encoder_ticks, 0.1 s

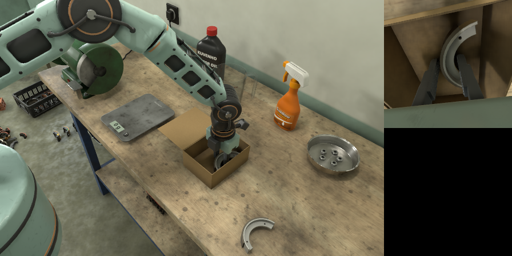R joints 61 63 -12 78 18 39 -37, 272 -606 3, 2 -2 -100, -69 -72 0, 29. Torso joints 278. Camera -323 -549 704, 73 4 -69, 5 -100 -1
2743,2766,1910,2937,2258,2493,1628,29,278

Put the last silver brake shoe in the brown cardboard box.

2739,2723,1903,2955,2251,2518,1630,29,278
